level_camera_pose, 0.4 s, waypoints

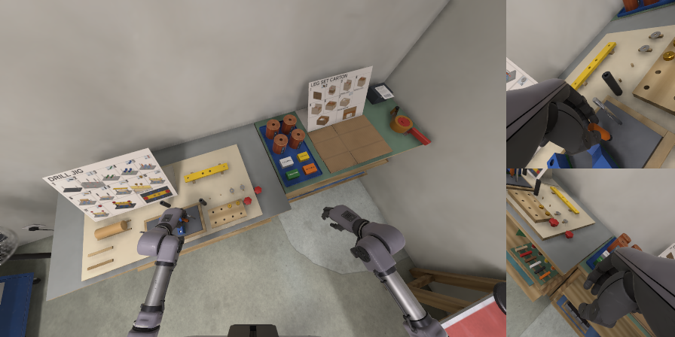R 320 740 90, 0 100 0, -57 0 82, 22, tips 15 29 124, 22 66 126, 5 65 125, -11 40 66, -27 38 60. L -329 828 108, 0 100 0, 0 0 -100, 8, tips 15 -35 124, 21 -58 125, 5 -56 125, -12 -43 56, -28 -40 50. Base. Head 0 66. Camera 928, 0 91 41, 100 0 0
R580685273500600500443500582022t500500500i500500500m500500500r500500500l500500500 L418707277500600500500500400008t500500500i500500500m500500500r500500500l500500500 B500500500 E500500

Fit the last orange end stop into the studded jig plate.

R580685273500600500443500582021t500501500i500501500l500500499 L418709277500600500500500400000t502484495i499507498m500507497
